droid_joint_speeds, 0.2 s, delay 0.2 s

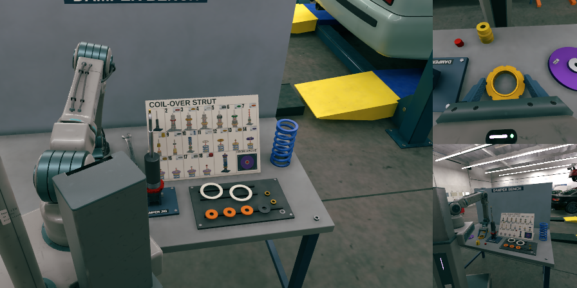R joints 36 70 10 103 -19 54 10, 315 -150 16, -66 25 -71, 36 93 0, 86. Torso joints 591. Base. Camera -647 177 1053, 60 -51 -62, -61 -79 6

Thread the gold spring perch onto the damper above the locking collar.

[0.01, -0.19, 0.01, 0.15, 0.00, 0.04, -0.02, 0.31, 0.001, 0.000, 0.000, 0.00]
